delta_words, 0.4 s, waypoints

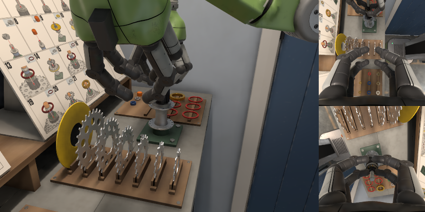R 0 179 503, -4 100 -8, -89 0 45, 5, tips 18 -13 129, 18 8 129, -18 13 131, -18 -14 131. L -23 110 320, 13 85 52, 97 0 -24, 12, tips 18 14 147, 18 -14 146, -18 -14 146, -18 14 146. Base. Camera 300, 1 41 91, 100 -2 0

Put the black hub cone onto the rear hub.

R left 2 down 1 away 2 cw 10 open 16t500494501i500510502m500505500r500494500 L right 0t500500500i500500500m500500500r500500500 B500500500
